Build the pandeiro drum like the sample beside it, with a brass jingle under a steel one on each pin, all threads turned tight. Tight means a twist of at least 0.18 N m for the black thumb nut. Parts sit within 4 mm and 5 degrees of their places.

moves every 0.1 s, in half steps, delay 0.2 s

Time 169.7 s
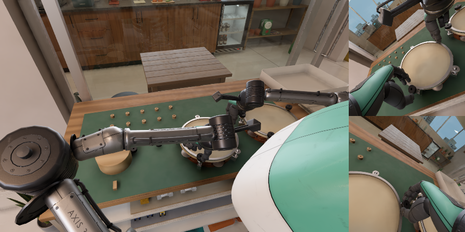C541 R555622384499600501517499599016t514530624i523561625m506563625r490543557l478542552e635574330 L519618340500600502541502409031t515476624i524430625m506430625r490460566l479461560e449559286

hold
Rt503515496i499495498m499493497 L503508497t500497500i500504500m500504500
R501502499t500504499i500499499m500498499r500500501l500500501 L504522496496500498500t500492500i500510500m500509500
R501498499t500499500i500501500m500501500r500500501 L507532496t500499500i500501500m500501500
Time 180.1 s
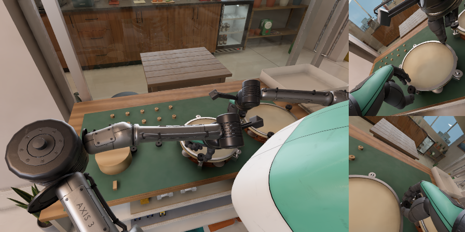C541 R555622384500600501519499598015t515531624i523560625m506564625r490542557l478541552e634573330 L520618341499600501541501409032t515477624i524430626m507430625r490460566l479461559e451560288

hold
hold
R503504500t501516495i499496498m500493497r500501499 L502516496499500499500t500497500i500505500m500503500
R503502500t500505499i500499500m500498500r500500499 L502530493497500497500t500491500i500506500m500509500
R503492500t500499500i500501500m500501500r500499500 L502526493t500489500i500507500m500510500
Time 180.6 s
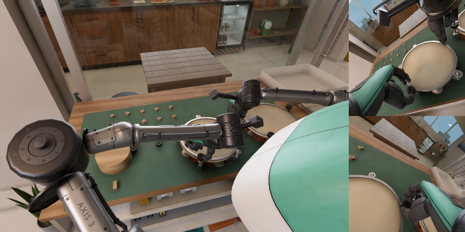C541 R555622384500600501519499598015t515531624i523560625m506564625r490542557l478541552e634573330 L520618341499600501541501409032t515477624i524430626m507430625r490460566l479461559e451561288

R503482500499492501500t500499500i500501500m500501500r500500501 L502512496499508499500t500495500i500507500m500505500
R504482499499454501500t500499500i500502500m500502500 L502504496500546500500t500498499i499503499m500502499e466524477
R504490496497412503500t500499499i500503500m500503500e551526482 L500504494499588499500t501489496i499505498m499506497r500500498l500499498
R505500493499388501500t500495500i500508501m500506500r500499502l500499501e554536479 L499504496499612499500t502480493i498508496m499510495r500500497l501500497
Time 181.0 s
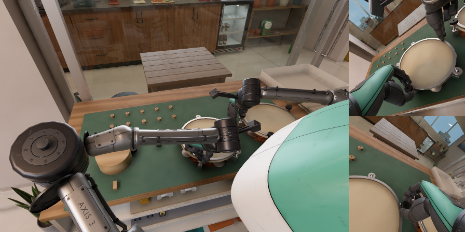C541 R556620384500600500515500599019t515528625i523561625m506565625r490542557l478541552e637573329 L520622341500600500537499407019t515471625i524438626m507436626r490460566l479461559e448563286

R503496495500384503500m500504500r500498503e541534483 L499502496500616497500t501479492i498510496m499511495l501500497
R506500495500388503500i500506500r500499503l501498505 L497502497503612497500t500479493m500511496r500500497l501500497
R506500498498394504500m501501500r500497504l500500504 L496500498502606496500r500500497
R504500496498398504500l500499503 L497500500502602496500i499510497l500500498
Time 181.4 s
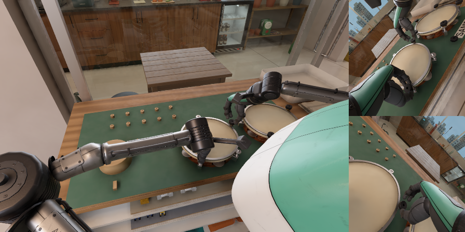C541 R556619384501600499452502588028t515525624i523567625m506570625r490541559l478541552e647577324 L520623340500600498474498404016t517469624i523438625m506437625r490460563l479461557e437569275

R502498496501400504500r500499503l500500502 L497502500502600496500r500500497l500500498e507550532
R503500495500398503500r500500502 L497502500500602497500
R504500496500390503500l501500502 L497502500500610497500t499480493r500499497l500499498
R504502496500382503500r500501502e387518560 L499502501500618497500
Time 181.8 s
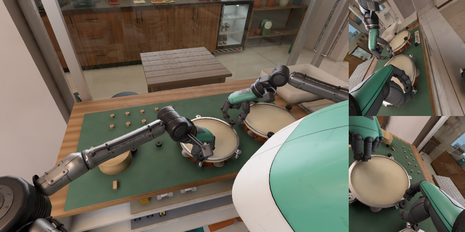C541 R557619384501600499406501535032t515524625i524570625m507571625r490539563l478539557e648583324 L519623340500600499417499444016t517469624i524439625m506437625r490460560l479461554e433578272

R504502496500380503500l500500502 L499502501500620497500
R505500493499390501500 L499502501500610497500t498480493r499499499l500499499
R503500492499430501500l500500501 L501502499499572499500
R502502493500470500500 L501502499
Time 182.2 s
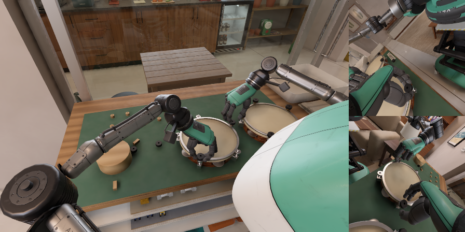C541 R558619384499600500413499450032t515524625i524570625m507571625r490540565l479539559e629586334 L519623341500600500404500528016t517469624i524438625m507437625r490459557l479460552e443585288

L501502499500506500500t498480493r500498499l500499499
hold
Rt500501500i500501500 L501502499t498481493i498509497
R500510497500502497500t500507500i500495500m500494500 Lt499491497i499504499m500505498r500501500
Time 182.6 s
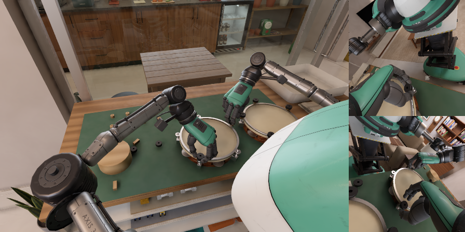C541 R558619383499600499427499432032t515524625i524570625m507571625r490540566l479539560e626586335 L518623341501600500413501549016t516469624i524439625m507437625r490458556l478458551e445586291

R497524497502500496500t500511500i500489500m500489500 L501500499t500501500i501500500m500501500l500501501
R496526496t500505500 L501490499i500499500m500499500
R499518496501500499500t500505500i500496500m500501500 L501476499t500501500i500498500m500498500
R503514497501530499500t500505498m499498499e494506502 L503472500500470500500t500501500i499498500m500498500e501488501
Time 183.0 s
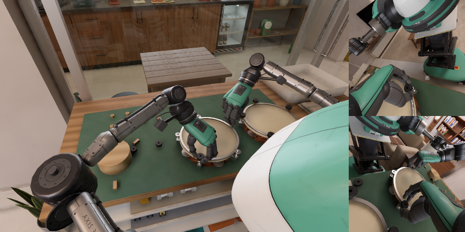C541 R558621383501600500427500432018t515531625i524563625m507565625r490540566l479539560e625587335 L519623341501600500413501549019t516470624i525438625m507436626r490458556l478459551e445586291

R504512499501576499500t501515495i499497498m499494497r500501498l500500498e540506488 L501482501500426503500t500503500i500497500m500497500e475486472
R503504497503610500500t502521492i498491497m499488496r500500497e569504476 L501494499500392503500t499505500i500494500m500495500r500500503l501500502e459488448
R500502497503620500500t502521492i498489496m500486495l501500497 L502496496501382501500t499505500r500501504l501503503
R500502500503618500500r500500497 L502500496503384500500i500496500r500501507l501502505
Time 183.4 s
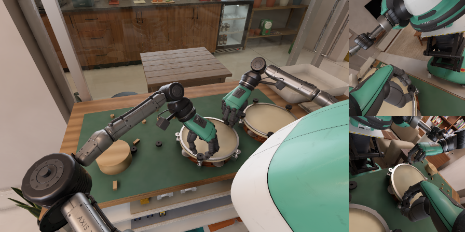C541 R558622383502600500409501459016t515533624i524563625m506566625r490540565l478539559e637587331 L519619341500600499402500519024t516472624i524435625m507433626r490458556l478459552e439582283

R499502501503614500500r500500497l501501498e532484479 L502502496501390499500l500500504e482476465
R500502500503608500500t501520493m499487495l501500498 L503502497501394499500r500500504l501500503
R500502500503606500500i498490497r500500497l500500498 L504500496500394500500r500500502
R500504500503606500500 L504500496500394500500r500500502l500500502
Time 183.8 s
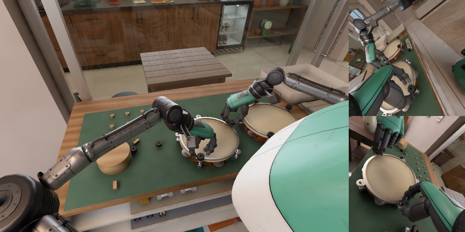C541 R557622383502600500404502527016t516533624i524562625m507565625r491540561l479540556e648585325 L519619341499600500413499451032t516476624i524430625m507429626r490459563l478461556e434578273

R501504501501610499500r499501497l500500498e456472526 L506500498500392500500l500500502e537460547
R499504501501614499500 L507502499500388500500
R500504503501618499500l500501498 L507502499499382501500e573450582
R499504501503614500500 L507502499500386503500
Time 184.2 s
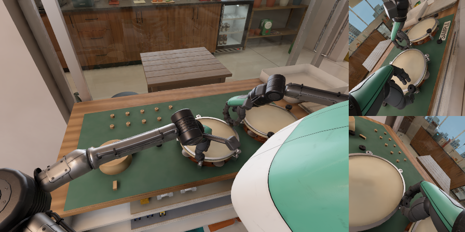C541 R556622384501600500456501590016t516533624i524562625m507565625r490540558l479540553e646577325 L519618341500600500477500403032t515477624i524430625m507429626r490459565l478461559e438568277

R500502500501580499500i499491497r500501499e418492538 L504500499500420503500
R501502499501536499500
Rt501522492r500501499l500501499 L502500496499492501500
hold
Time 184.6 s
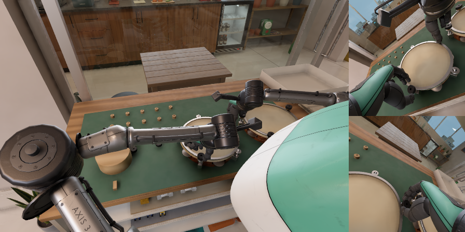C541 R556622384501600500519499598015t515532624i524561625m506564625r490541557l478541552e635573330 L520618341500600501541500409032t515477624i524430625m507429626r490459566l479461560e450560287

hold
Rt500512497i499496499m500493498 L504518496t500496500i500505500m500506499
R501498499t500501500i500499500m500499500 L505532493t500491500i500510500m500511499
R501488499t500499500i500501500m500501500l500499500 L505528493t500498500i499501500m500502500
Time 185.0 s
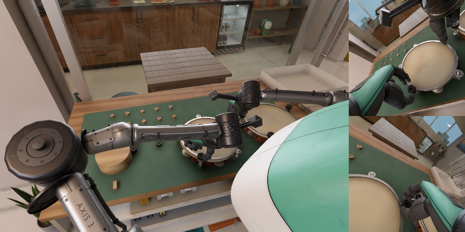C541 R556622384501600501520499598015t515532624i524561625m506564625r490542556l478542551e634573330 L520618341500600500541500409032t515477624i524430625m507429626r490459566l479461560e450560287

R501478499497492500500t500499500i500502500m500502500 L503512495499508499500t500492498i499503499m499503499r500500499l500500498
R502478496497454503500t500499500i500503500m500503500e519510494 L502504493497546500500t501486496i499505498m499506497r500500497l501500497
R505490493496410504500t500499499i500503500m500503500e552524480 L500502494499588499500t502480494i499509497m499510496
R506500492496386504500t500494499i500506500m500505499r500498502l501499503e558536478 L499502496499612499500t501483494r500500497l501499497e427554439
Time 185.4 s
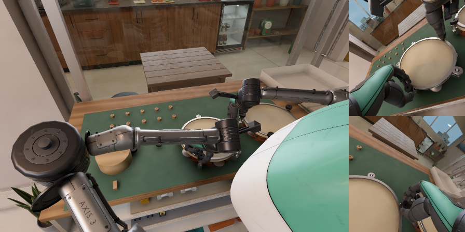C541 R556620385501600501518499598020t515529625i524562625m507566625r490542556l478541551e635573330 L520623341500600500540500408022t516471624i523435625m506434625r490459566l479461559e450562288

R505500493497382503500t500495500m500503500r500499506e541544485 L499502496500616497500t500483494i498510497m500511496r500500497
R504498496498388504500t500496500i499505500r500499505l501498504e520540496 L497500497500612497500l500500498
R504500496500394506500l501499505 L497502497500606497500r500500497l500500498
R504500496500398506500r500500502 L497502497500602497500l500500498
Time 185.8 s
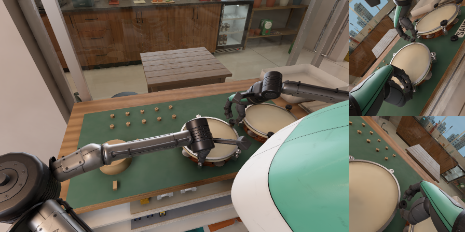C541 R557618384502600498444502583030t515524624i524568625m507571625r490540560l478540554e649579323 L520623340499600499464499407017t517467623i523436625m506435625r490459561l479460555e435572273

R502498496500398506500r500500502 L499500499500600497500
R503500495498396504500r500500502l500500502e435528544 L499502499500602497500m500511496r500499497l500499498
R504498496500390503500r500500502 L499502499500610497500e534548571
R504498496500384503500r500500502 L497502497499616499500
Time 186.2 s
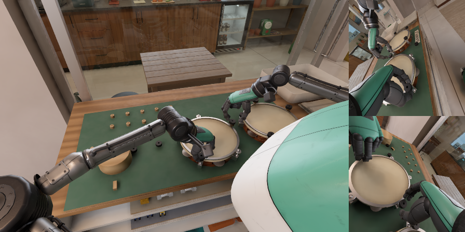C541 R558618384501600499406501535032t515524624i523570625m507571626r490540563l479539558e649583324 L519623341499600500417499444017t517467623i523436625m506435625r490460559l479460553e433578273

R503502495500380503500r500500502 L500502497497620497500
R502502493498388504500e355502551 L500502497497610497500t499483494i499510497r499499499l500499499e575522594
R502500490499428501500 L500502494499572499500
L500502494
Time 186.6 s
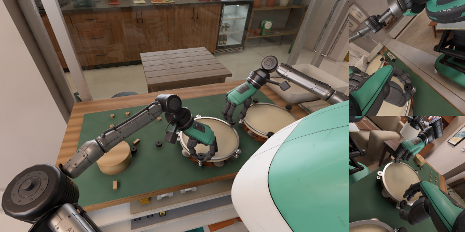C541 R559618384500600499414499450032t515524624i523570625m507571626r490540565l479539559e629586334 L519623341500600500404500529017t517468623i523436625m506436625r490459557l478459552e443586288

Lt498486496i499508498m500509497r500499499
L500502494499500501500t499484495i499508498m500510497
Ri500501500m500499499 Lt500483494m500510496r500499500
R499512496t500505500i500496500m500493499 L500502497t501491497i500503499m500505498
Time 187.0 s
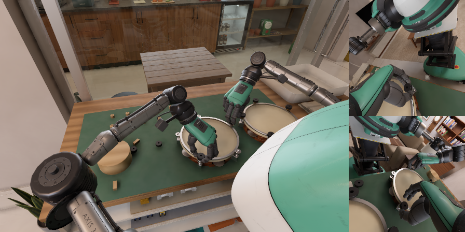C541 R559618383500600499426499432032t515524624i523570625m507571626r490540566l479539560e626585335 L519623341500600500413500548017t515468623i523437625m506436625r490458556l478458551e445585291

R495528497504500499500t500511500i500490500m500489500 L500500497t501500500i500499500m500500499r500501500
R495530497i500490500 L500490497t501501500i500499500m500499500r500501500
Rt500504500i500496500m499501500 L500474497t501501500i500498500m500499500
R503512497500530500500t499500499i500501500m499498499 L501472499500470500500t501502500i500498500m500498500
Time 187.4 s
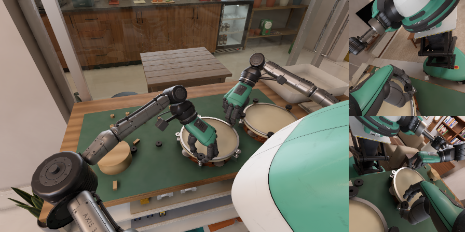C541 R558621383500600500426500432019t515530624i524564625m507564625r490540566l479539560e626586335 L519623341500600500413500549019t515469624i523436625m506434625r490458556l478458551e445585291

R503510497501574499500t500509497i499498499m499493497r500500499l500501499 L503482500501426501500t500503500i500496500m500497500e475492472
R500506497501608499500t501518495i499492498m500489497r500500497l501500497e567508476 L500494497500392503500t500505500r500501504l500501503e459488448
R500500497503620500500t502521493i499489497m500486495l501501497 L500496494501382501500t500505500i500497500
R500502497501620501500r500500497 L503498495503382500500i500498500m500499500r500501507l501502506
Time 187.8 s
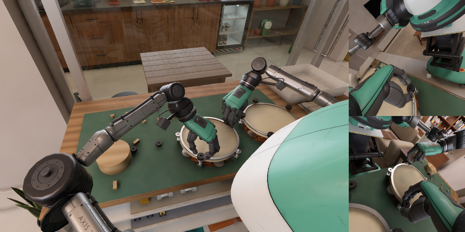C541 R557623384501600500409501458017t515531624i523563625m506565625r490540565l478539559e637588331 L519619341499600499402499519025t515472624i523433625m506431625r490458556l478458551e439582284

R501502499501614501500r500500497l501501497e535484477 L504502496501388499500t500502501l500501504e484472466
R500502500501608501500t502520493 L503502497500394500500i500499501r500501504l500500503
R500502500503606500500r500500497l500500498 L503500497501396501500r500500502l500500502
R500504500501606499500r500500497l500500498 L504500496501396501500i500499500r500500502
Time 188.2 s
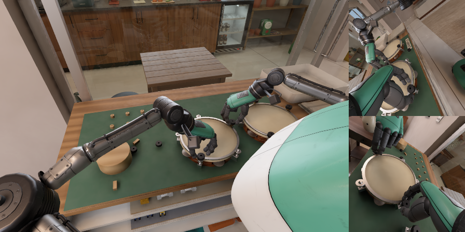C541 R557623384501600500404501527015t516532624i524561625m507565626r490540562l479540556e648585325 L519619341499600499413499451031t515476624i523431625m506430625r490459563l478460556e434578274

R500504500501610499500e456472526 L506500498501392501500r500500502
R500504500500614500500r500501498l500501498 L506502498501386501500l501500501
R500504500503616500500 L506502498501382501500e575452581
R500504500501614499500 L507502499500386503500
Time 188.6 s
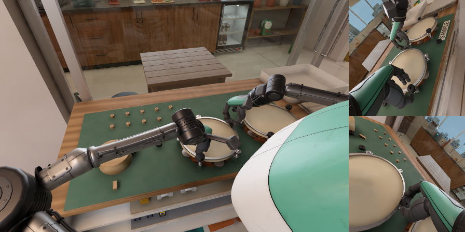C541 R556622384501600500456500590016t517532624i524561625m507564625r490540558l479540553e646577324 L519618341500600499477499403032t515476625i523430625m506430625r490460566l478460558e439568277

R500502500501580499500t500521492r499501499l500501499e417490539 L506500500500422503500l500501501
L506500498500464503500
R500502497500508500500
Ri498493497r500501499
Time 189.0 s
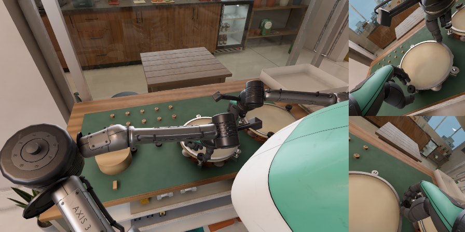C541 R556622384500600501516499599015t516531624i524560625m507563625r490541557l478541552e636574330 L520618341500600500538500408032t515476625i523430625m506430625r490460566l479461559e450561287

hold
Rt500513497i499496499m499493498 L502508496499500499500t500494500i500504500m500505500
R503500497t500501500i500499500m500499500r500499500 L500522494t500489500i500510500m500510500
R503494497t500499500i501501500m500501500 L500528494t500497499i500501500m500501500
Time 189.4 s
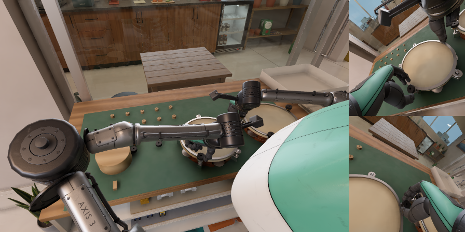C541 R556622384500600501520499598016t516531624i524560624m507563625r490542556l478542551e635574330 L520618341499600500542500409032t515476625i523430625m506430625r490460566l478461560e451561288

R501482499t500499500i500501500m500502500 L503520495t501492498i500503499m500503499r500500498l501499499
R502476496499478501500t500499500i500502500 L503510495499522499500r500500497l501499498e483516493
R502482496496434501500t500499500i500503500m500503500 L503504495499566499500t501492498i499504499m500505498l501500497e452530465
R503494492496398501500t500495499i500507500m500505499r500500503l500499501 L502502496500602497500t500492498i499504499r500500497l500500497
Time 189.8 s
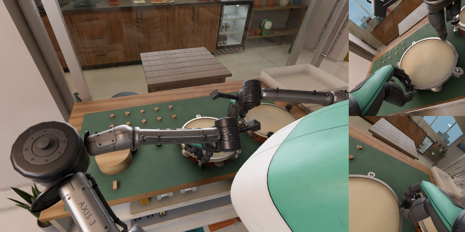C541 R556620385500600501519499598020t516528625i524562625m507565626r490541556l478542551e636573329 L520623341500600499541500409020t515469624i524434625m506434625r490460565l479461559e449562288

R505502493497384503500i500507500r500499503l501498505e548538482 L499504496500614497500t500491497i499505499m500506498r500500497
R504498496498386504500t499496500r500499507l500499504 L499502496500614497500t500491497l500500498
R504498496500392506500l500499503 L500502497500608497500t500490497i499506499m500507498r500499498l500499498
R503498495501396504500l500500502 L500502497500604497500t500489497r500499498e486544496
